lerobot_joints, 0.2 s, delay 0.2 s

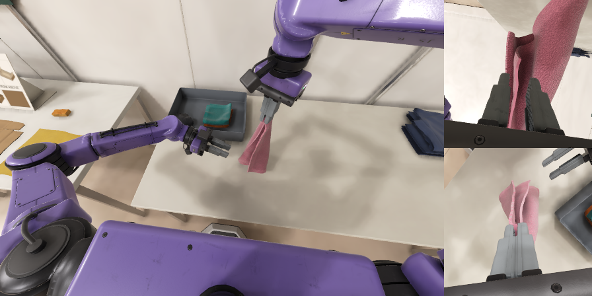R joints 156 22 53 103 -3 -97 119, 405 -72 1208, 0 0 -100, 57 82 0, 3. L joints 72 59 90 113 -15 -50 -75, 412 29 1010, -16 -94 -29, 99 -16 0, 22. Torso joints 782. Base. Head 7 57. Camera 120 8 1484, 54 7 -84, 12 -99 0
{"right_j1.pos": 156.2, "right_j2.pos": 22.4, "right_j3.pos": 53.0, "right_j4.pos": 102.9, "right_j5.pos": -2.8, "right_j6.pos": -97.5, "right_j7.pos": 118.8, "right_grip.pos": 3, "left_j1.pos": 71.6, "left_j2.pos": 59.0, "left_j3.pos": 89.8, "left_j4.pos": 113.0, "left_j5.pos": -15.1, "left_j6.pos": -49.9, "left_j7.pos": -74.9, "left_grip.pos": 24, "t1.pos": 781.9, "forward.pos": 0.0, "left.pos": 0.0, "turn_left.pos": 0.0, "pan.pos": 6.9, "tilt.pos": 57.2}

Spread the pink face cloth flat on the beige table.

{"right_j1.pos": 156.2, "right_j2.pos": 22.4, "right_j3.pos": 52.9, "right_j4.pos": 102.8, "right_j5.pos": -2.7, "right_j6.pos": -97.5, "right_j7.pos": 119.0, "right_grip.pos": 0, "left_j1.pos": 71.5, "left_j2.pos": 54.4, "left_j3.pos": 88.2, "left_j4.pos": 112.5, "left_j5.pos": -17.9, "left_j6.pos": -45.4, "left_j7.pos": -75.3, "left_grip.pos": 24, "t1.pos": 781.9, "forward.pos": -0.1, "left.pos": 0.0, "turn_left.pos": 0.0, "pan.pos": 6.9, "tilt.pos": 57.2}
